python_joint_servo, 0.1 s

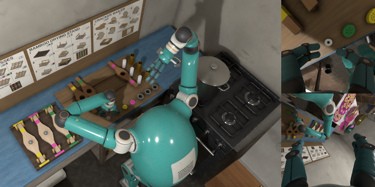R joints 169 53 -50 79 -37 93 154, 181 37 636, 0 67 -75, -64 58 51, 126, tips 0 -75 146, 12 74 147, -12 74 147. L joints 109 66 -80 135 -88 81 -29, 352 128 59, -1 0 -100, -55 -84 0, 37, tips 0 27 130, 12 -26 130, -12 -26 131. Torso joints 398. Base. Camera -300 628 1600, 36 -42 -83, -61 -78 13
right.servo_j([2.950, 0.921, -0.881, 1.383, -0.638, 1.619, 2.689])
right.gripper.move(0.126)
right.move_thumb(0.000, -0.075, 0.146)
right.move_index(0.012, 0.074, 0.147)
right.move_middle(-0.012, 0.074, 0.147)
left.servo_j([1.895, 1.146, -1.391, 2.360, -1.542, 1.421, -0.514])
left.gripper.move(0.037)
left.move_thumb(0.000, 0.027, 0.130)
left.move_index(0.012, -0.026, 0.130)
left.move_middle(-0.012, -0.026, 0.131)
torso.move(0.398)
base.move(0.000, 0.000, 0.000)

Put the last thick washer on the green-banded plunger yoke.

left.servo_j([1.863, 1.125, -1.411, 2.354, -1.592, 1.408, -0.504])
left.move_thumb(0.000, 0.028, 0.130)
left.move_index(0.012, -0.027, 0.130)
left.move_middle(-0.012, -0.026, 0.130)
